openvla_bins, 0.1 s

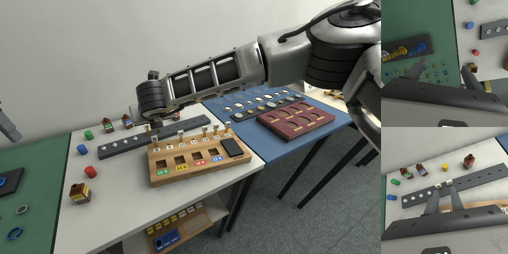R -122 -26 500, -25 14 96, 93 -23 27, 27. L -452 21 352, 0 78 63, 100 -2 3, 85. Base. Camera 1240, 0 -78 -63

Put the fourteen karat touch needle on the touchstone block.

127 121 139 130 122 123 63 128 128 128 128 128 128 197 128 128 128
